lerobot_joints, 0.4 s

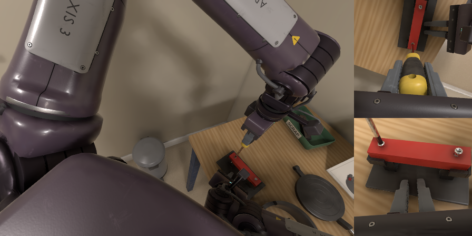R joints 56 25 -115 115 9 -92 -73, 384 -13 884, 72 -7 -69, -10 -100 0, 13. L joints 136 5 -132 106 -42 35 -95, 437 15 1080, 0 0 -100, -97 24 0, 32. Torso joints 804. Base. Camera 111 44 1506, 48 35 -80, 60 -80 0
{"right_j1.pos": 56.3, "right_j2.pos": 24.6, "right_j3.pos": -115.2, "right_j4.pos": 114.8, "right_j5.pos": 9.3, "right_j6.pos": -92.0, "right_j7.pos": -72.5, "right_grip.pos": 12, "left_j1.pos": 136.0, "left_j2.pos": 4.6, "left_j3.pos": -132.0, "left_j4.pos": 106.1, "left_j5.pos": -42.5, "left_j6.pos": 34.8, "left_j7.pos": -94.7, "left_grip.pos": 30, "t1.pos": 804.3, "forward.pos": 0.0, "left.pos": 0.0, "turn_left.pos": 0.0}

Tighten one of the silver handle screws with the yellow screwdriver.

{"right_j1.pos": 55.3, "right_j2.pos": 25.0, "right_j3.pos": -114.7, "right_j4.pos": 114.0, "right_j5.pos": 9.2, "right_j6.pos": -90.9, "right_j7.pos": -73.1, "right_grip.pos": 12, "left_j1.pos": 135.9, "left_j2.pos": 4.7, "left_j3.pos": -132.3, "left_j4.pos": 106.3, "left_j5.pos": -42.2, "left_j6.pos": 34.6, "left_j7.pos": -138.1, "left_grip.pos": 0, "t1.pos": 804.1, "forward.pos": 0.0, "left.pos": 0.1, "turn_left.pos": 0.0}
